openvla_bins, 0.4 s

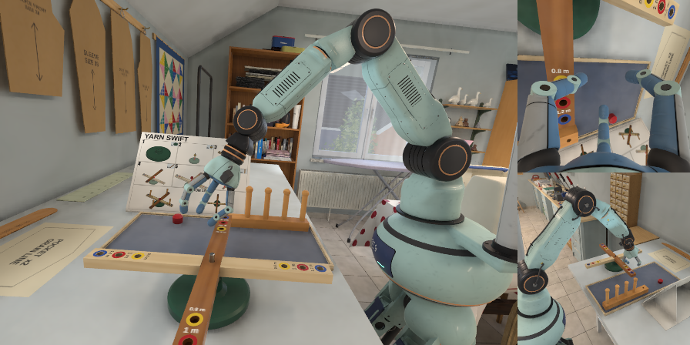R -143 99 614, -49 87 -2, -84 -47 28, 66, tips 0 -36 147, 38 22 147, -38 22 147. Base. Camera 1212, 8 -97 -22

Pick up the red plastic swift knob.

94 127 183 118 166 133 99 128 128 127 125 127 128 131 127 128 128 128 128
